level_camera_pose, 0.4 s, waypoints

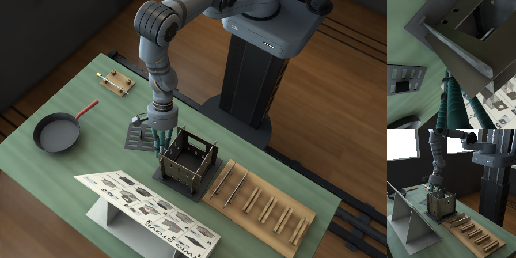R -76 1139 527, -4 88 -47, 89 -18 -41, 16. Base. Camera 1960, 3 87 49, 100 -3 0
R481785382496588453589482459016 B500500500

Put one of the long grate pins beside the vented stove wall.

R483785381496588453589482459000
